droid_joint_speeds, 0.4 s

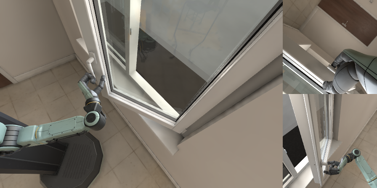R joints -18 -5 108 89 -95 -169, 343 360 1120, 25 97 -1, -97 25 -5, 22, tips 20 32 148, 19 94 151, 8 52 89, -13 48 80. Torso joints 802. Camera 568 -69 1687, 2 53 -85, 99 10 9

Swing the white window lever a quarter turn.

[0.15, 0.22, 0.02, -0.17, -0.18, 0.00, 0.88, 0.000, 0.000, 0.000, 0.003, -0.028, -0.007, 0.000, 0.000, 0.000, 0.000, 0.000, 0.000, 0.000]
